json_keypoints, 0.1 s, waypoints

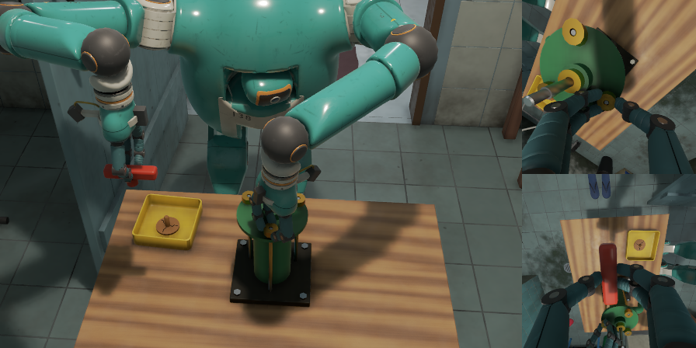R 505 -238 302, 0 1 -100, -99 10 0, 15, tips 0 -16 144, 12 16 145, -12 16 145. L 561 8 200, -14 -7 -99, 87 46 -16, 14, tips 0 15 144, 12 -17 146, -12 -16 146. Base. Camera 1347 -26 1049, -74 1 -67, 3 100 -1
{"right": {"points": [505.1, -239.4, 421.8, 522.5, -240.2, 301.7, 487.3, -236.7, 301.8], "thumb": [0.0, -16.1, 143.6], "index": [11.5, 16.4, 145.0], "middle": [-11.5, 16.3, 145.1]}, "left": {"points": [577.0, 16.9, 318.1, 575.5, 15.8, 196.9, 545.6, 0.0, 202.2], "thumb": [0.0, 15.0, 143.7], "index": [11.5, -17.0, 145.9], "middle": [-11.5, -15.8, 145.8]}, "base": [0.0, 0.0, 0.000]}

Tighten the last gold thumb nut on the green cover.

{"right": {"points": [504.8, -238.8, 422.2, 514.8, -239.2, 302.2, 494.2, -237.0, 302.3], "thumb": [0.0, 18.8, 123.0], "index": [11.5, -15.9, 126.5], "middle": [-11.5, -17.4, 125.4]}, "left": {"points": [578.9, 7.7, 318.2, 570.1, 7.4, 198.1, 550.3, 7.0, 201.3], "thumb": [0.0, -17.0, 123.7], "index": [11.5, 11.4, 132.0], "middle": [-11.5, 12.1, 131.8]}, "base": [0.0, -0.1, 0.000]}
